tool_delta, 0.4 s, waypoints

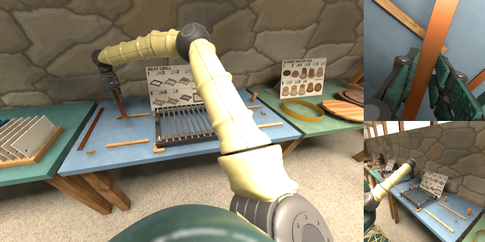R -403 390 666, -1 100 1, -85 0 -53, 25. Base. Head -31 41. Camera 522, 0 65 76, 100 0 0

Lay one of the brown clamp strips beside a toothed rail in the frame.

R574374498500501452475 B500500500
